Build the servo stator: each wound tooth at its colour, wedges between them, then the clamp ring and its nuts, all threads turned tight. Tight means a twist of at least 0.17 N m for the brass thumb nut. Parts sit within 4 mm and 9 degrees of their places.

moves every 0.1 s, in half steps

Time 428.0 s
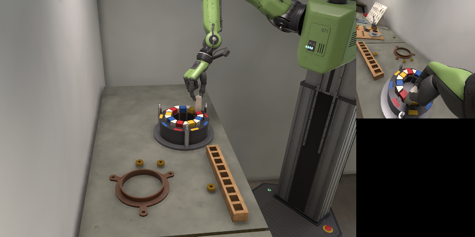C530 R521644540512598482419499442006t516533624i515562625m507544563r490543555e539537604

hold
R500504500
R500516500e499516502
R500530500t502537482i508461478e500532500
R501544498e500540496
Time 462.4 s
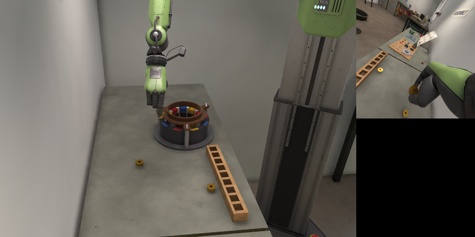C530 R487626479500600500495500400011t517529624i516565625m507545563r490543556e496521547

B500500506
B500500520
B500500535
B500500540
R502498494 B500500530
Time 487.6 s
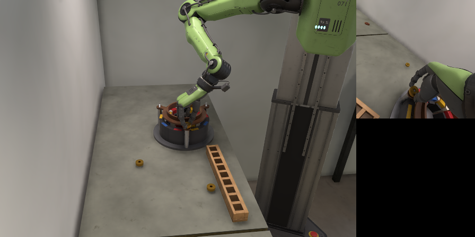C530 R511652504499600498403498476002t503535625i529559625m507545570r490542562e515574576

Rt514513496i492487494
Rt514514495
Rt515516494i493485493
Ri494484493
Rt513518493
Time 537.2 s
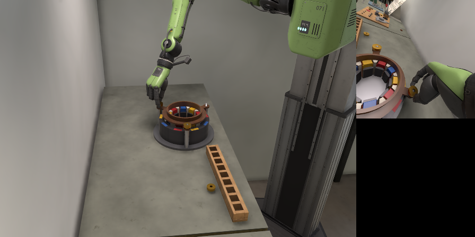C530 R483652543501600499441500419007t506532624i525563626m506545571r490542563e518547603

Rt513515494
Rt513516494i494484494
hold
Rt510518494
Rt502498500i498502500
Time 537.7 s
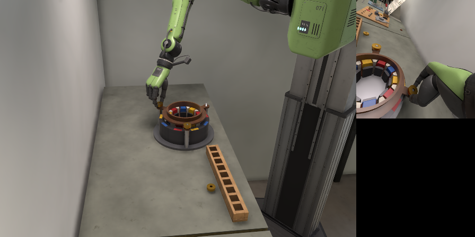C530 R483652543501600499441500419011t515529624i516565626m506545571r490542563e518547603

Rt500495500i498505500
Rt499494499i499505500
Rt495496500i504503500
Rt489501500i511499500
Rt485506500i515494500
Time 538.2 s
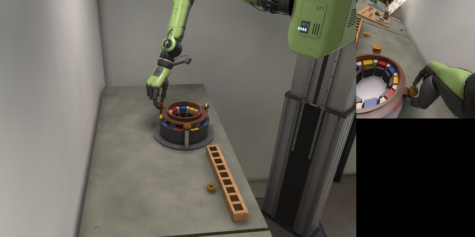C530 R484652543501600499441500419018t507525624i523570626m506545571r490542563e518547603

Rt486508500i513492500
Rt495510499i505491499
Rt505513499i496487497
Rt513517498i491483495
Rt515510499i492486496
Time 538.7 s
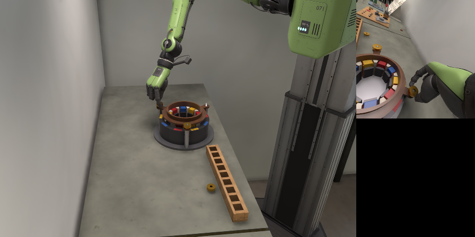C530 R484652543501600499441500419001t501536624i529560625m506545571r490542563e518547603

hold
Rt514510498
Rt513512497i493486494
Rt513513496i492485494
Rt513514495i492485493
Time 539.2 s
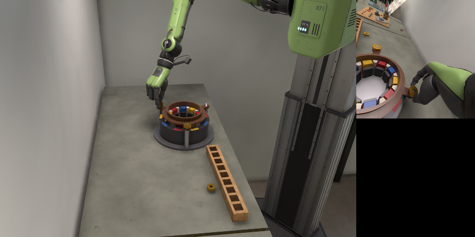C530 R483652543501600499441500419007t506532625i525563626m506545571r490542563e517547603

Rt513515494
Rt512517493i496483493
Rt511518493
Rt503499500i496501500
Rt500496500i498504500
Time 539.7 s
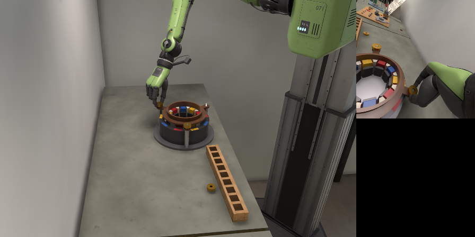C530 R483652543501600499441500419011t515529624i516566626m506545571r490542563e518547603

Rt499495500i499505500
Rt497496500i502504500
Rt491499500i508501500
Rt486504500i514496500
Rt485508500i515492500
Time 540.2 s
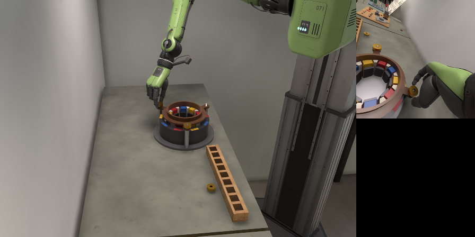C530 R484652543501600499441500419016t504526624i526568626m506545571r490542563e518547603

Rt491509500i509491500
Rt501512499i499489498
Rt511516498i492484496
Rt514517497i491483494
Rt514509499i493487496
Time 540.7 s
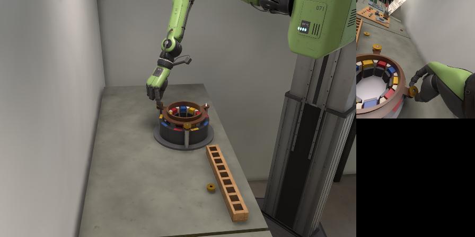C530 R484652543501600499441500419001t501537624i529560626m506545571r490542563e518547603

Rt514509498i493487495
Rt514509497i492487494
Rt514511496
Rt514513495i493485493
Ri494484494
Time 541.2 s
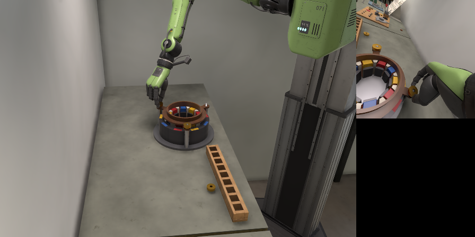C530 R483652543501600499441500419009t509530624i523564626m506545571r490542563e518547603

Rt512517494
Ri497483494
Rt509518493
Rt501497500i497502500
Rt500494500i499505500
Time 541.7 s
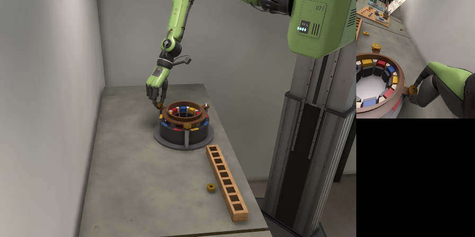C530 R483653543501600499441500419011t516529624i516566626m506545571r490542563e518547603

Rt497495500i500505500
Rt493497500i505503500
Rt487502500i511498500
Rt485506500i515494500
Rt488509500i512492500
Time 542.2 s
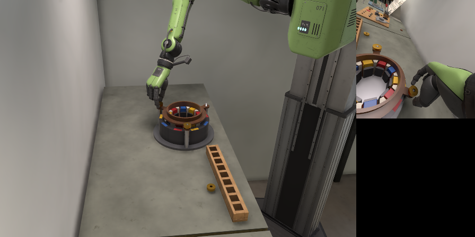C530 R484652543501600499441500419013t501527624i528566626m506545571r490542563e518547603

Rt497511499i504490499
Rt507515499i495486497
Rt513517497i491483494
Rt515509499i492486496
Ri493487495
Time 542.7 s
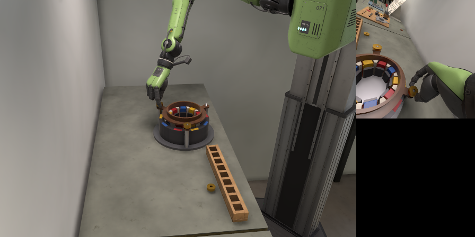C530 R484652543501600499441500419002t502535624i528561626m506545571r490542563e518547603

Rt514509498
Rt513511496i493486494
R502502501t514513495
Ri493485494
Rt513516494i494484493
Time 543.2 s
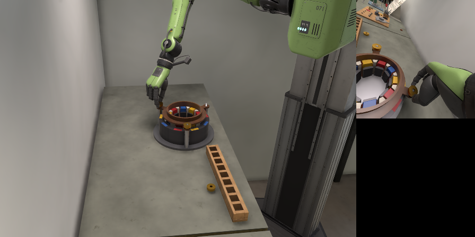C530 R483652543501600499441500419008t508531624i523564626m506545571r490542563e518547603

hold
Rt510517494i497482494
Rt502498500i497501500
Rt500495500i498504500
Rt499494500i500505500
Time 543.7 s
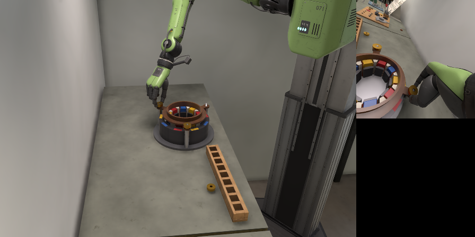C530 R484652543501600499441500419015t514527624i515568626m506545571r490542563e518547603

Rt496496500i503503500
Rt490500500i509500500
Rt485505500i514495500
Rt485508500i514492500
Rt493509499i508491499
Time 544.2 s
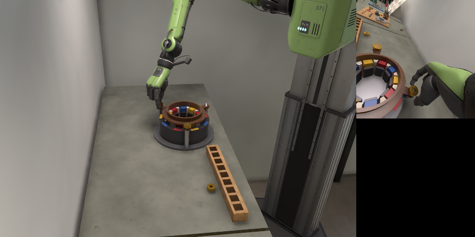C530 R484653543501600499441500419013t500528625i529566626m506545571r490542563e518547603

Rt504513499i499488498
Rt512516498i492484496
Rt513516497i490483494
Rt514509499i492486496
Rt514509498i493487495
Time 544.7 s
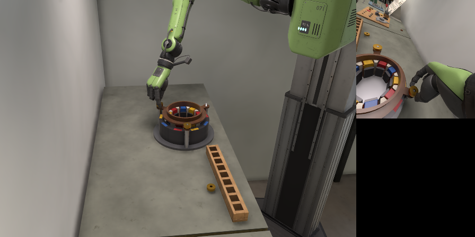C530 R484652543501600499441500419003t502535624i527561626m506545571r490542563e518547603

Rt515510497
Rt514512496i493485494
Rt513514495i493485493
Rt513515494i494484493
Ri496483493
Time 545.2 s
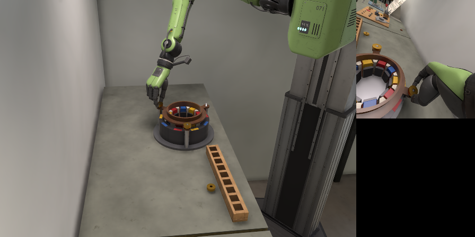C530 R483653543501600499441500419010t512530624i519565626m506545571r490542563e518547603

Rt510517493i498482494
hold
Rt500497500i498502500
Rt498494500i499505500
Rt496494500i501505500
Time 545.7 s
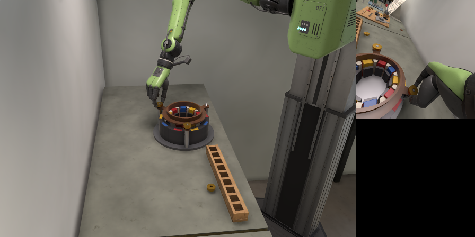C530 R483653543501600499441500419014t515527624i515568626m506545571r490542563e518547603

Rt492497500i507502500
Rt487503500i513497500
Rt484507500i515493500
Rt489509500i510491500
Rt499511500i502489499
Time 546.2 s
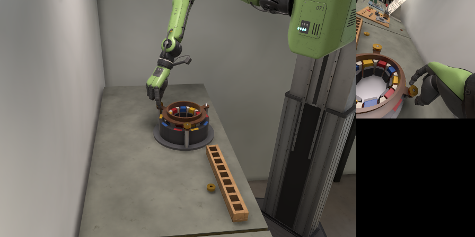C530 R484653543501600499441500419008t497531624i531563626m506545571r490542563e518547603

Rt509515498i494485496
Rt514517497i491482494
Rt514509499i492486495
Rt514509499
Rt514509498i492486495
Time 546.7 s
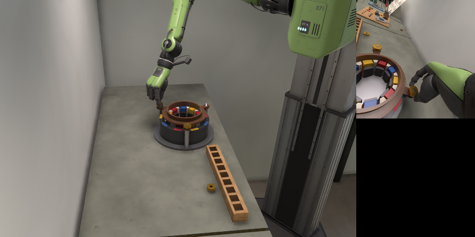C530 R484652543501600499441500419003t503535624i529561626m506545571r490542563e518547603

Rt514511496i492486494
Rt514512495i492485493
Rt514514494
Rt513516494i495483493
Ri496482494
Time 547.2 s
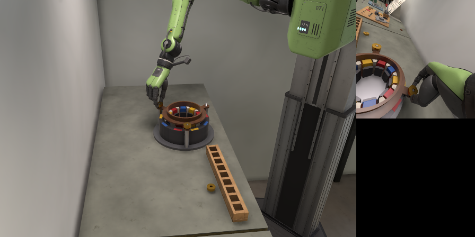C530 R483653543501600499441500419010t513530624i519565626m506545571r490542563e518547603

hold
Rt501498500i498501500
Rt499495500i500504500
Rt498494500i500505500
Rt494496500i504502500
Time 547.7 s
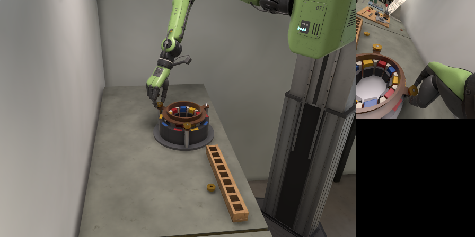C530 R484652543501600499441500419017t515525624i515570626m506545571r490542563e518547603

Rt488500500i510499500
Rt485506500i515494500
Rt486508500i513492500
Rt495510499i506491499
Rt506514499i497487497
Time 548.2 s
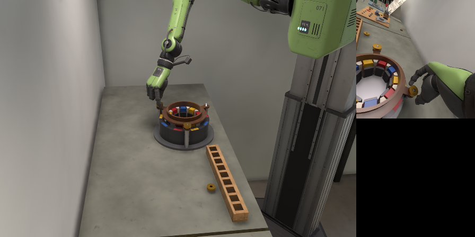C530 R484653543501600499441500419008t497531624i532563626m506545571r490542563e518547603

Rt513517498i491483495
Rt515510499
Ri493486495
Rt514510498i493487495
Rt514511497i493486494
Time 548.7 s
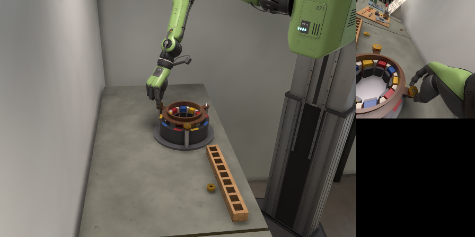C530 R483652543501600499441500419005t504534625i527562626m506545571r490542563e518547603

Rt514512495i492485493
Rt514514494i493484493
Rt513515494i494483493
Rt511516494i495483494
Rt509518494
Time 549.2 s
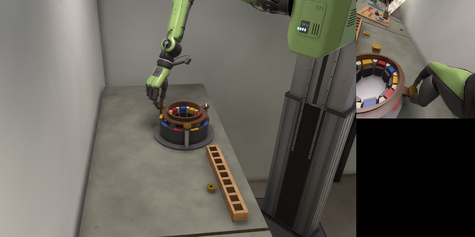C530 R483653543501600499441500419010t513530624i518565626m506545571r490542563e518547603

Rt502498500i497501500
Rt500496500i500503500
Rt499494500i500505500
Rt497496500i503503500
Rt491499500i508500500
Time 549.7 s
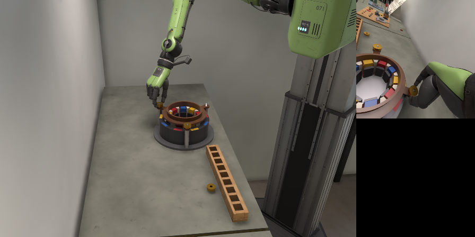C530 R484652543501600499441500419018t514525624i516570626m506545571r490542563e518547603

Rt485504500i513496500
Rt484508500i514492500
Rt491509499i509492499
Rt502512499i500489498
Rt511516498i493485496
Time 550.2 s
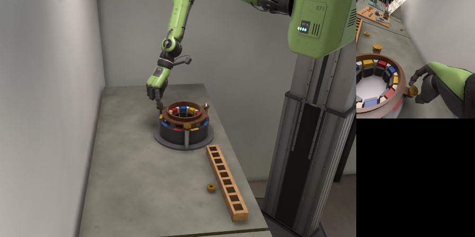C530 R484652543501600499441500419005t498534624i532562625m506545571r490542563e518547603

Rt514516497i491482494
Rt514509499i492486496
Rt514509498i493487495
Rt514510498i492486495
Rt514512496i493485494
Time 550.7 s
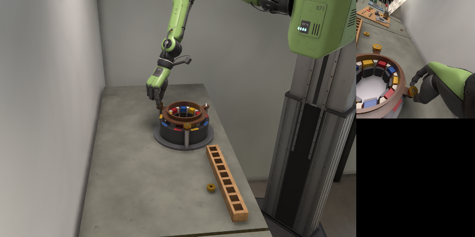C530 R484652543501600499441500419005t504533624i527562626m506545571r490542563e518547603

Rt514513495i493485493
Rt514515494i493484493
Rt513516494i494483493
Rt511517494i496482494
hold
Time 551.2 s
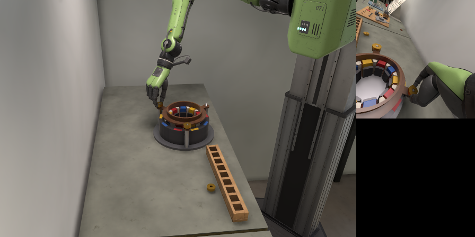C530 R483653543501600499441500419011t515530624i517566626m506545571r490542563e518547603

Rt501497500i498502500
Rt500494500i499505500
Rt498494500
Rt493497500i505502500
Rt487502500i511498500
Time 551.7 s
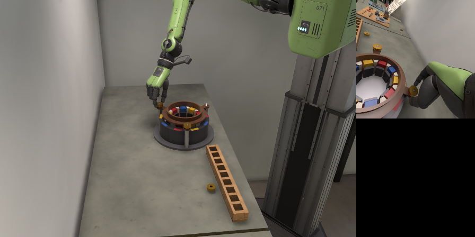C530 R484652543501600499441500419018t511524624i518570626m506545571r490542563e518547603

Rt484506500i515494500
Rt488509500i512492500
Rt497510499i504490499
Rt508515499i495486497
Rt514517497i491482494
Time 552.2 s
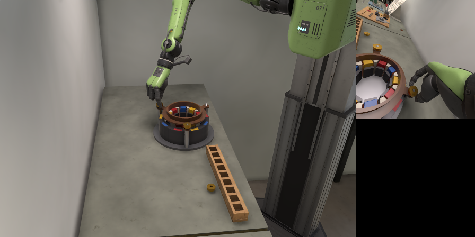C530 R484652543501600499441500419001t501536624i530561626m506545571r490542563e518547603

Rt515509499i492486495
Rt514509498
Ri493486495
Rt513511496i492486494
Rt513513496
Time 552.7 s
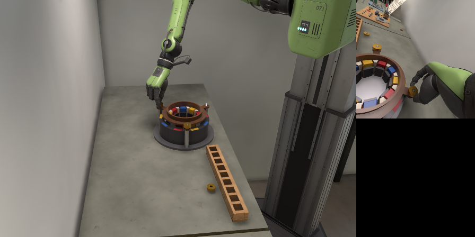C530 R484652543501600499441500419007t506532624i525563626m506545571r490542563e518547603

Rt514514494i493485493
Rt513516494i495483493
Ri496482494
Rt509517494i497482494
Rt502498500i497501500
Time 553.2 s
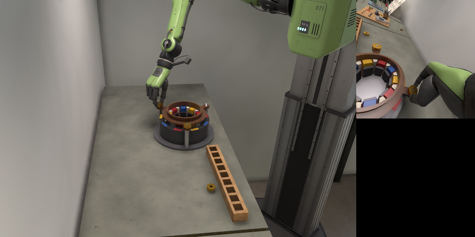C530 R483653543501600499441500419011t515530624i516566626m506545571r490542563e518547603

Rt500495500i499504500
Rt498494500i500505500
Rt496496500i504503500
Rt490500500i510499500
Rt485505500i514495500
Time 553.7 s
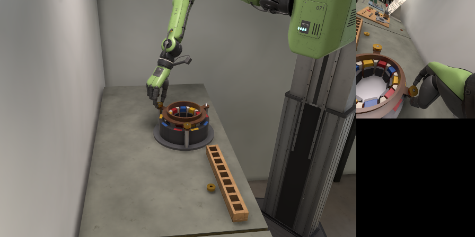C530 R484652543501600499441500419018t509525624i522570626m506545571r490542563e518547603

Rt485508500i514492500
Rt493509499i507491499
Rt503513499i498488498
Rt512516498i492484495
Rt513516497i491483494
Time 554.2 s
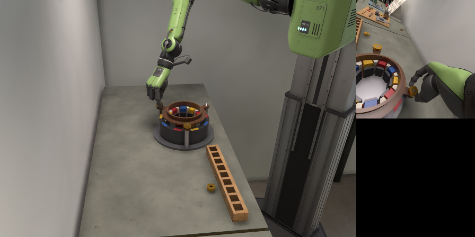C530 R484652543501600499441500419001t501536624i530560625m506545571r490542563e518547603

Rt514509499i493486496
Rt514509498i493487495
Rt514510497i492486494
Rt514511496i492485493
Rt514513495i492485493
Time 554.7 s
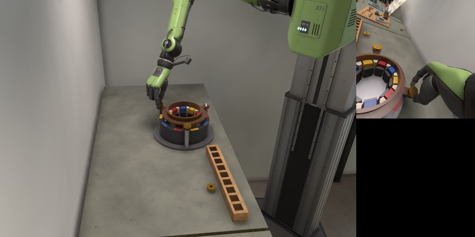C530 R484652543501600499441500419006t505532624i526563626m506545571r490542563e518547603

Ri493484494
Rt513516494i494483494
hold
Ri499482494
Rt500497500i498502500
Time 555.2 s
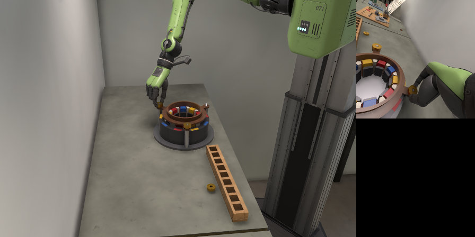C530 R483653543501600499441500419011t516529624i516566626m506545571r490542563e518547603

Rt499494500i499505500
R503500499t497494500i501505500
Rt492497500i507502500
Rt487503500i513497500
Rt485507500i515493500
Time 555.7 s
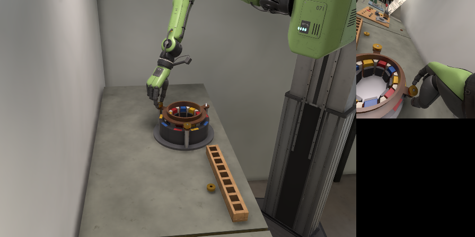C530 R484653543501600499441500419016t505525624i525569626m506545571r490542563e518547603

Rt489509499i510491499
Rt499511499i502489498
Rt509515498i494485496
Rt514517498i491482495
Rt514509499i492486496
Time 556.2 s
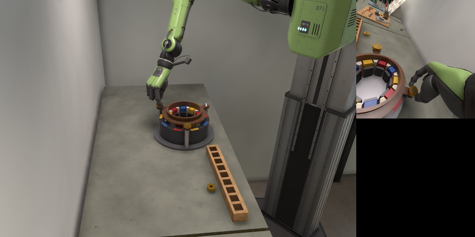C530 R484653543501600499441500419001t501537624i530560625m506545571r490542563e518547603

Ri492487495
Rt514509498i492486494
Rt514511497i492486494
Rt514512495i493485493
Rt514514494i493484493
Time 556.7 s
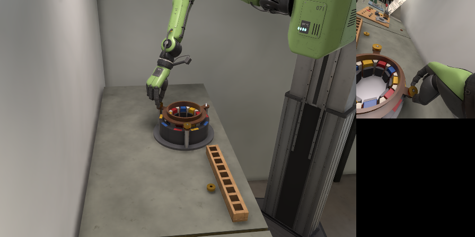C530 R483652543501600499441500419008t507531624i524564626m506545571r490542563e518547603

Ri494483494
Rt512517494i495482494
Ri497482494
Rt501498500i496501500
Rt499494500i499504500
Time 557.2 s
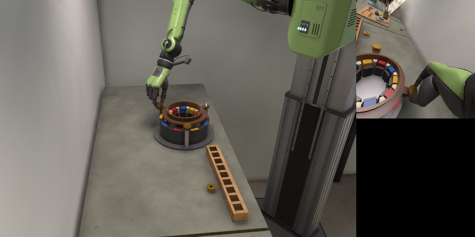C530 R483653543501600499441500419011t516529624i515566626m506545571r490542563e518547603

Ri501505500
Rt495496500i505502500
Rt489501500i511499500
Rt484505500i514494500
Rt486508500i513492500
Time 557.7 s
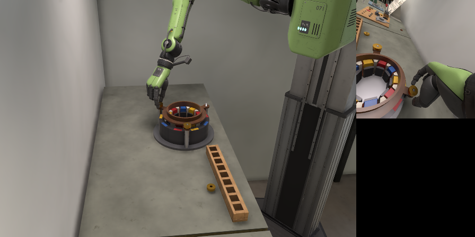C530 R484653543501600499441500419014t502527624i528567626m506545571r490542563e518547603

Rt494510500i505491499
Rt506514499i497487497
Rt513517497i491483494
Rt515510498i491485495
hold
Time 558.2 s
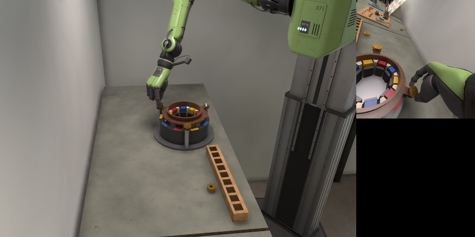C530 R484653543502600499441500419001t502536624i529561626m506545571r490542563e518547603

Rt514509498i493486495
Rt513511497i493485494
Rt513513496i493485494
Rt513514495i493484494
Rt512515494i494483493
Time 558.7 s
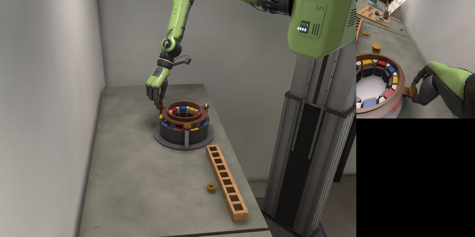C530 R483653543501600499441500419009t510531625i522565626m506545571r490542563e518547603

Rt511516493
Ri497482494
Rt502498500i497500500
Rt500496500i498503500
Rt499494500i500505500
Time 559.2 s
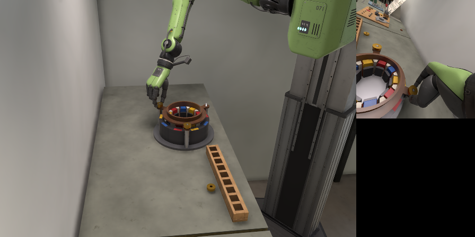C530 R484653543501600499441500419014t515527624i515568626m506545571r490542563e518547603

Rt497496500i503503500
Rt491499500i509500500
Rt485504500i513496500
Rt484508500i514493500
Rt491509500i509492499
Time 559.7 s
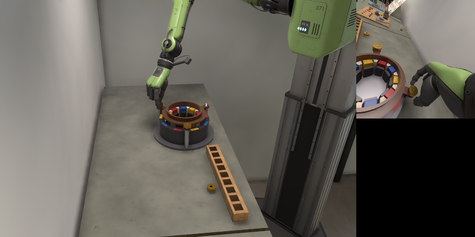C530 R484653543501600499441500419011t499529624i530566626m506545571r490542563e518547603

Rt502512499i500489498
Rt511516498i493484496
Rt514516497i491482494
Rt514509499i493486495
Ri492486495
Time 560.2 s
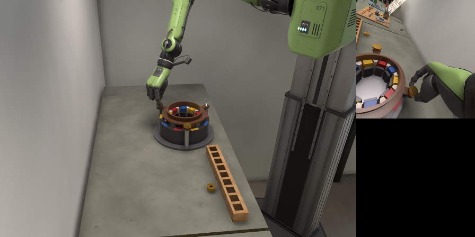C530 R484652543501600499441500419002t503536624i530561626m506545571r490542563e518547603

Rt514509497i492486494
Rt514511496i492485494
Rt514513495i493485493
Rt514514495i493484494
Rt513515494i494483493
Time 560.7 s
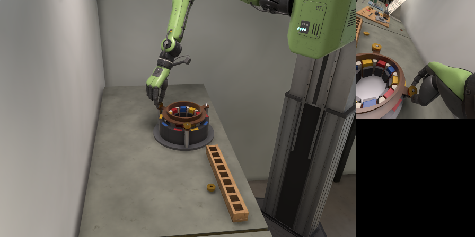C530 R483653543501600499441500419009t509531624i522565626m506545571r490542563e518547603

Rt511517494i496482494
Ri498482494
Rt500497500i497502500
Rt499494500i499505500
Rt497494500i501505500
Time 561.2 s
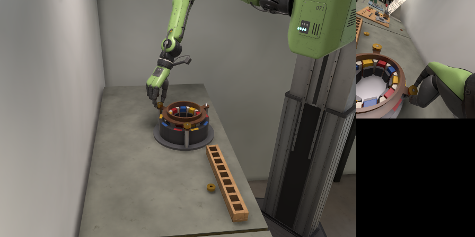C530 R484653543501600499441500419016t515526624i515569626m506545571r490542563e518547603

Rt493497500i506502500
Rt487502500i512498500
Rt484506500i515493500
Rt488509500i511492500
Rt497510500i503490499
